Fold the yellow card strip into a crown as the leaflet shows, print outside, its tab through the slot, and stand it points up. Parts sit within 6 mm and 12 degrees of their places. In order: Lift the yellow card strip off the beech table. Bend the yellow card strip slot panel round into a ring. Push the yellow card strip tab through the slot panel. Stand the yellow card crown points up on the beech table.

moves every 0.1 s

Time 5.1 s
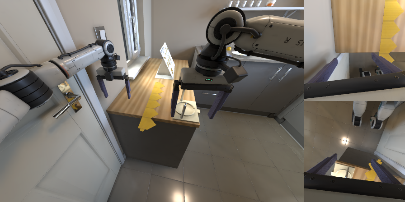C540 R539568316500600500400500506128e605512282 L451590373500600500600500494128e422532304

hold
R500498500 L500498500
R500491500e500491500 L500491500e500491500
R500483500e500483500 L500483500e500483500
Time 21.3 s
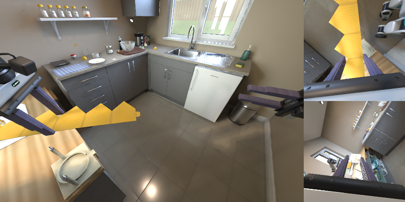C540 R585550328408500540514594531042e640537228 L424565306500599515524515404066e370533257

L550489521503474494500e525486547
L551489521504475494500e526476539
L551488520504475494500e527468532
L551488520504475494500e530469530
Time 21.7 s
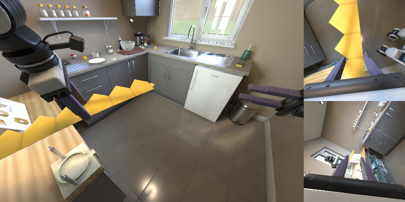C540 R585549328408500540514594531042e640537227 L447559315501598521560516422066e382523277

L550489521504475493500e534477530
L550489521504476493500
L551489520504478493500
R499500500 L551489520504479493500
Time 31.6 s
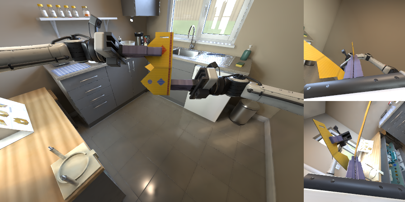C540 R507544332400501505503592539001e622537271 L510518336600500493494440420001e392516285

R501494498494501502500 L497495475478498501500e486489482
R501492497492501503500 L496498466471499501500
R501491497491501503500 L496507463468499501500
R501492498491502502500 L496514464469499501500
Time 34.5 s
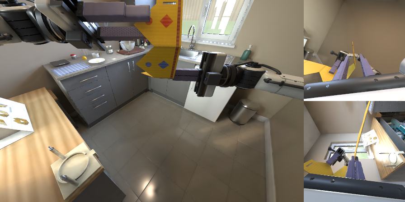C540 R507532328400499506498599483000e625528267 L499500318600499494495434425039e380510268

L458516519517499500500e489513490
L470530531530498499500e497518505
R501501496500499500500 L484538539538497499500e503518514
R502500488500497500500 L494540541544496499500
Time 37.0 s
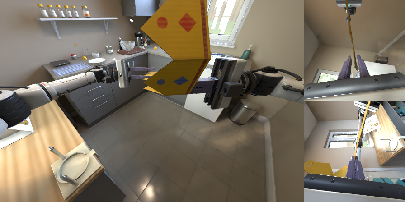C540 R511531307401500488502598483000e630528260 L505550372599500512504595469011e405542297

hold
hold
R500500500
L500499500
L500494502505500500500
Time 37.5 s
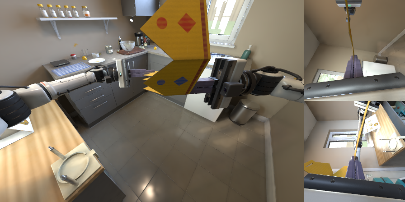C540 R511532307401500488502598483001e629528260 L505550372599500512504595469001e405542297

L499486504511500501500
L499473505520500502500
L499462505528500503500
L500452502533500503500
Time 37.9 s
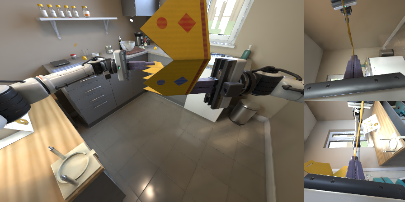C540 R511532307401500488502598483000e629528260 L505539374599500512500600498000e407538298

L500448497536500503500e500479501
L501446491537500503500
L501445485537500503500
R500502502500501501500 L502445479536501503500
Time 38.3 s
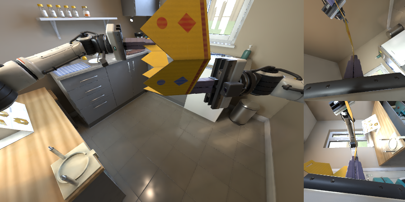C540 R511532307401500488502598483000e629528260 L505518372599500512495589545000e405529297

R499504504500502501500 L504448475535501503500
R499506507499502500500 L505455470535502503500
R499508510499503500500 L505464467536502502500
R498511512499504501500 L505477467537503502500e490495493
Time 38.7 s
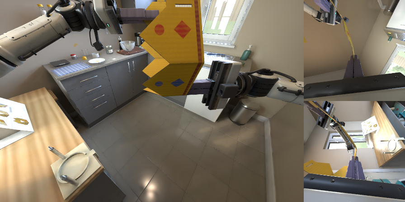C540 R510534310400500491502598482001e629529261 L508495357600500509492545589001e401523294

R497512514499504501500 L505487469537503502500e491499494
R498513516499505500500 L504499473537504502500e493509497
R498514517499505500500 L503510479537504501500
R498513515500505501500 L502516484537503501500
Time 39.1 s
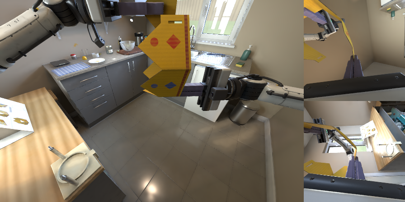C540 R509540316400500496501598481001e627531264 L510493345600499504496488599001e397526292

R498511512500504501500 L501516488538503500500
R498509512499504500500 L500516492538503500500
R498509511499504501500 L500519495537502500500
R498510511499504501500 L500521499537502499500
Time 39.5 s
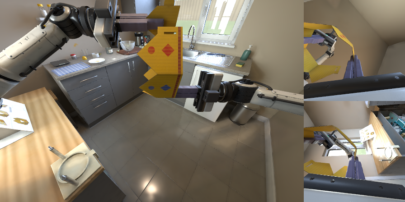C540 R508545321400500501500598480001e626534266 L510501341600500499501435576001e397535293

R499509511499504500500 L500521503537502498500e504519502
R499508510500504500500 L500521505535501498500e505518502
R498508509500504501500 L499520505531501498500
R498507509 L499516505523500499500
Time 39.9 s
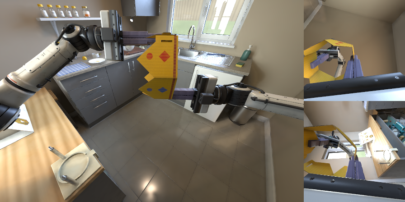C540 R507549325400500505499598479001e625536268 L510511343600499495501406533001e400545294

R499505507500503501500 L500510505514500499500
R500503503 L500505504506499499500
hold
hold
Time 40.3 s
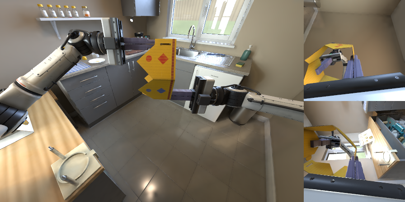C540 R507551327400500506499598479001e624537269 L510514344600500494501402520001e402547295

hold
hold
hold
R501499502 L500499501
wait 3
L499500500
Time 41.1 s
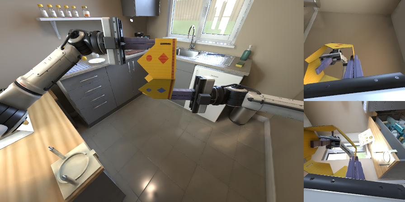C540 R507550327400500506499598479001e624537269 L510513344600500494501402520001e402547295

L499500498
L499500496
L499499495
L499499496
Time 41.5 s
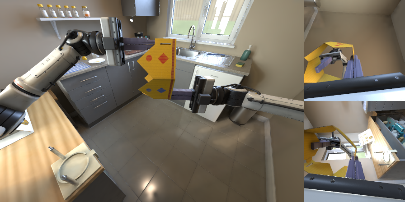C540 R507551327400500506499598479001e624537269 L510513342600500494501402521001e401547294

L500500497
hold
hold
R500499501
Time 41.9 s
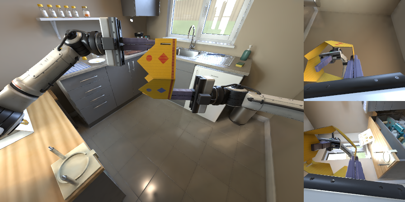C540 R507551327400500506499598479001e624537269 L510513341600500494501402520001e400547293

hold
hold
L499500500
L499499498
L499499496499498499500
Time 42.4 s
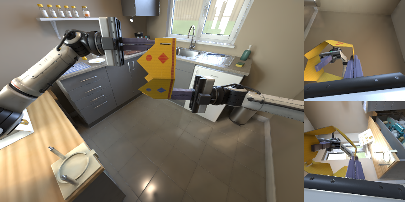C540 R507550327400500506499598479001e624537269 L509513340600500494501402521001e400547293

L499499495
L500498495499498500500
L500498494
L499499494499498500500
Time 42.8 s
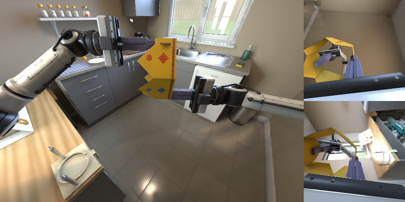C540 R507550327400500505499598479001e624537269 L509513337600500494501402522001e398547292

L499500495498498499500
L499499496
R501499502500503501500 L500499497499498500500
hold
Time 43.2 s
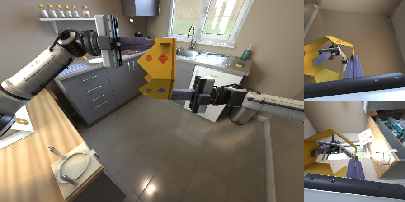C540 R507550327400500505499598479001e624537269 L509512335600500494501403523001e396547291

L500501500
hold
hold
R500499501500501500525
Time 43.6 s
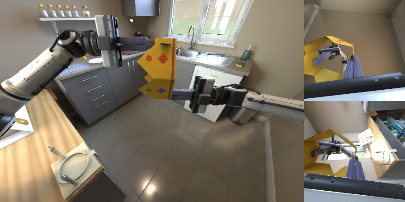C540 R507551327400500505499598479001e624537269 L509512335600499494501403523001e396547291

hold
hold
hold
L500499501499499500500
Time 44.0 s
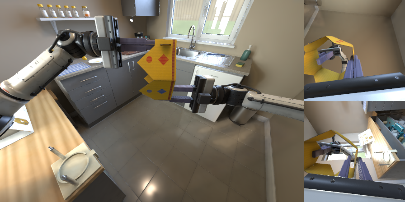C540 R507550328400500506499598479026e624536269 L509513335600500495501403524000e396547290

L500499500499500500500
R501500500
R508500499
R518500499 L500500500500501500500
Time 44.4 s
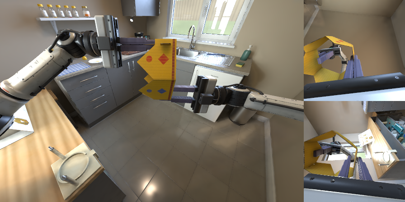C540 R510550327400500506499598479026e625537268 L509513335600500495501403525000e396547290

R533498498499500500500
R543493496496500500500e515492477 Le501500501
R534477493490499501500e513484477
R518458491485499501500
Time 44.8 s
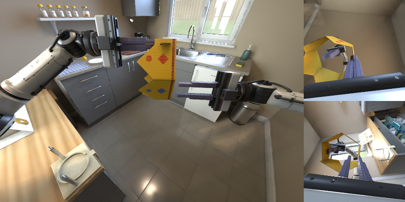C540 R524545326400500507498596472026e630533259 L509512335600500494501403525000e396547291

R505448490482499501500
R500446491481500501500
R499445491481500501500
R496447492483500502500
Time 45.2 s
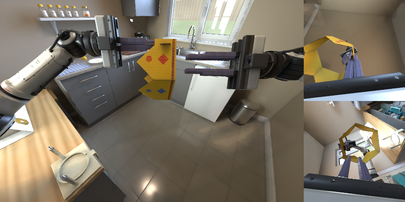C540 R525519321400501507497582443026e632524253 L509512335600499494501403525000e396547291

R482456494488499502500e494478503
R468469497493499501500
R464484500496500500500
R469495501
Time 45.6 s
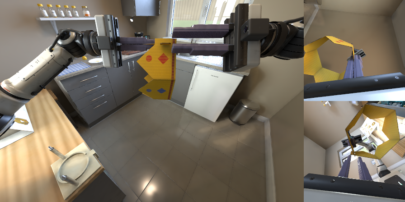C540 R512507320400501506497576435026e628515258 L509512335600499494501403525000e396547291

R481499501
R491500501
R496500501
hold
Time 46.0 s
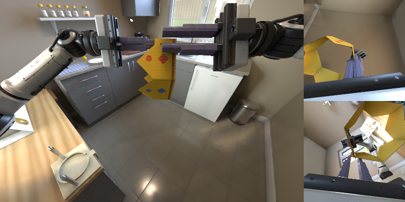C540 R508507320400501506497576435026e626514261 L509512335600500494501403525000e396547291

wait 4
R500501499
hold
hold
hold
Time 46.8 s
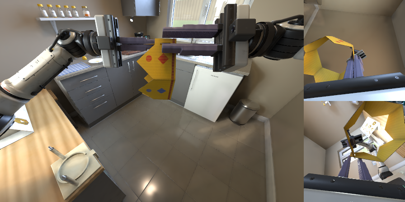C540 R508507320400500506496576435026e626514261 L509512335600500494501403525000e396547291

R500498504493500500490
R500497507487500501474
R500498505490499501500
hold
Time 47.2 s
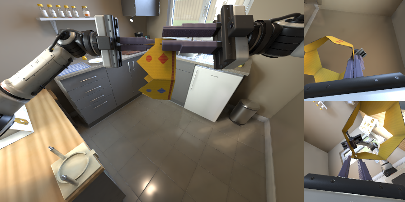C540 R508507322400500506496568427026e625513262 L509512335600500494501403525000e396547291

hold
L501502498501501501500
hold
hold
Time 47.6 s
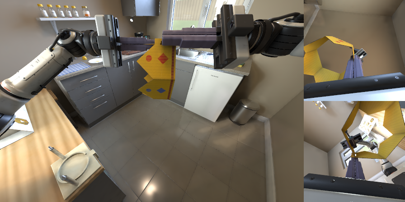C540 R508506322400500505497567426000e625513262 L509512336600500494501403524000e396547291

hold
R500500501500501500516
hold
hold
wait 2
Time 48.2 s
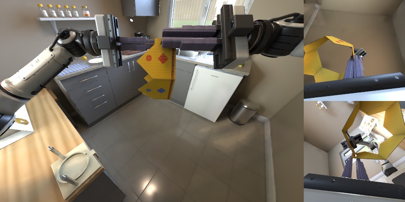C540 R508506322400500505496567426016e625513262 L509512335600500494501403524000e396547291

L500500500
R501500500
R507500500
R516500499
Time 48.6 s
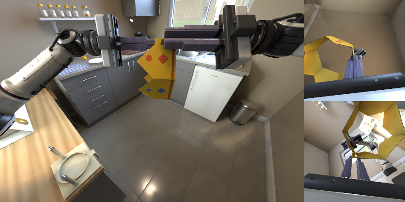C540 R510506322400500506496567426016e625513261 L509512335600500494501403524000e396547291

R530502496
R542505493 L499500500
R545511488e517511471 L492503500500500501500
R543518484 L482507499500500503500
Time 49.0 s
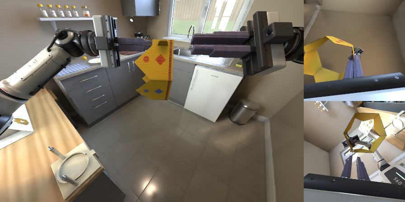C540 R528510318400500506495567426016e632517251 L506513335600501494503403524000e395547290

R538523480 L466514498499500505500
R535528477 L453519498499500508500e475494479
R533528476 L447522498499500511500
R530525477500499499500 L445524498498500513500
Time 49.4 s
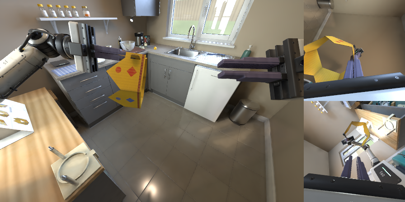C540 R544522309400500506495567426016e638527236 L486522334599515495516405526000e385545281

R523520484 L443525498498500515500
R514513491 L442525498499500516500
R506506496 L442525498498500517500
L442525498498499518500
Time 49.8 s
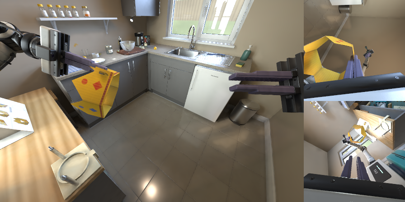C540 R549526305400501506496567426016e640531229 L460533333592538495538412529000e378541273

R500500500 L442525499498499519500e492487489
L441526499498499519500e494486492
L440526498499499520500
L440526498499498521500
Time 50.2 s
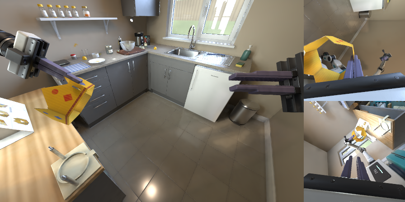C540 R549526305400501506496567426016e640531230 L437543332580559496557424531000e375536268

L441527498498497521500
L441529499498498520500
L442531499499498520500
L443532499499497520500
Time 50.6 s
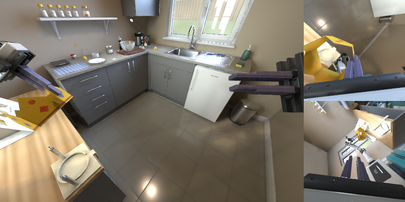C540 R549526305400501506496567426016e640531230 L408558331557582497577448536000e374534266

L443533499500497520500
L444534499500497520500
L444535499500497519500
L445535499500497518500
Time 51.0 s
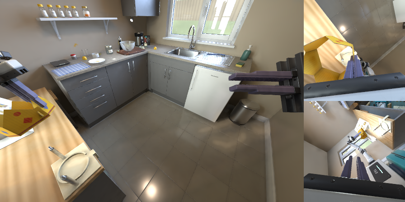C540 R549526305400501506496567426016e639531230 L386571331535594498586469540000e372535262

L449539499500497517500
L455544500501498515500
L466551500501498514500
L477556500501498513500
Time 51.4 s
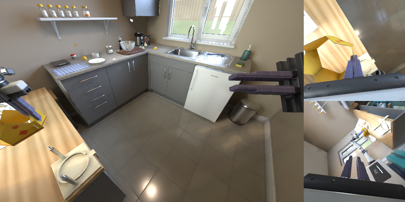C540 R549526305400501506496567426016e640531230 L367590330513599499590489543000e370538258

L488558500501498511500
L495558501501499508500
L499557501501499505500e500507500
L501554500
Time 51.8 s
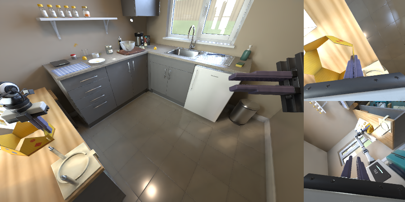C540 R549526305400501506496567426016e640531230 L363619330500600500589500545000e369542255

L500542500
L500531500
L500520501
L500513500500500500500
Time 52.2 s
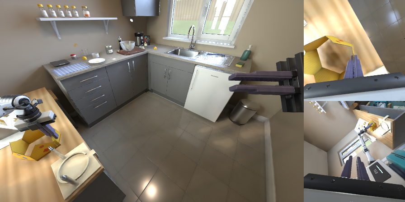C540 R549526305400501506496567426016e639531230 L363632330500600500589500545000e370546257

L500508500
L501504500
hold
L500500500
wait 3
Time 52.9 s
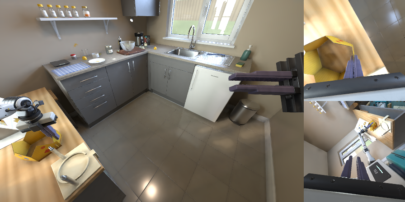C540 R549526305400501506496567426016e640531230 L363634330500600500589500545000e371546258

L500500500
L500500499
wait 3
L500500500500500500535
hold
hold
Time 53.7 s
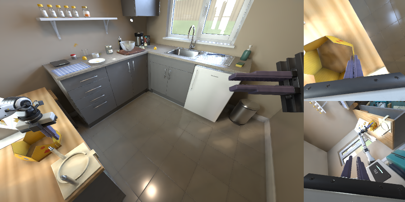C540 R549526305400501506496567426016e640531230 L363634330500600500589500545000e371546257

hold
hold
hold
L500496500
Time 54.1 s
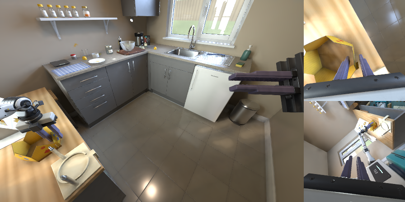C540 R549526305400501506496567426016e640531230 L363634330500600500589500545036e371546257

L500489500
L500476500
L500463500
L500453499
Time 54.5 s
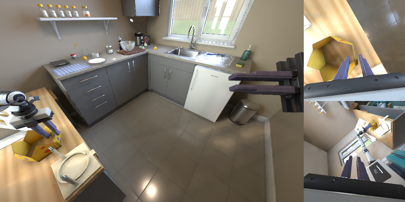C540 R549526305400501506496567426016e640531230 L363623330500600501589500545036e369543255

L499450496
L499452489
L499458480
L498467478
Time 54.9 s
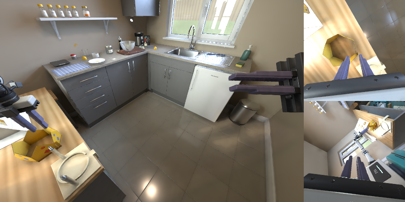C540 R549526305400501505496567426016e639531230 L363602325500600501589500545036e367538249

L499479483
L500490490
L500497496
hold
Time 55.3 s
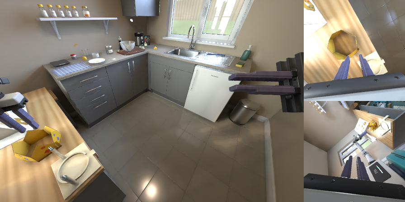C540 R549526305400501505496567426016e639531230 L363596320500600501589500545036e366536245

hold
hold
L500500500
hold
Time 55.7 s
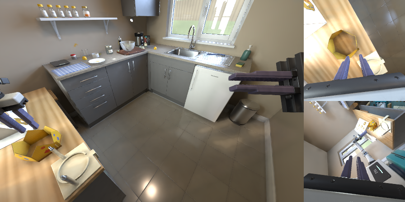C540 R549526305400501506496567426016e639531230 L363596320500600500589500545036e366536245

hold
hold
